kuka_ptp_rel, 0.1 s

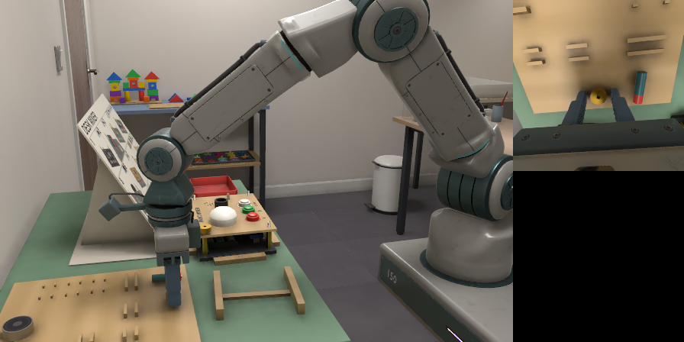R joints -21 39 -32 97 26 51 -20, 597 -15 24, 1 0 -100, -3 -100 0, 37. Torso joints 435. Base. Camera 640 666 423, -25 -93 -29, -97 26 0

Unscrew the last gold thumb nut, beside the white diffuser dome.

PTP_REL {A1 -2.09, A2 0.39, A3 -3.03, A4 -0.19, A5 1.91, A6 1.24, A7 10.65}
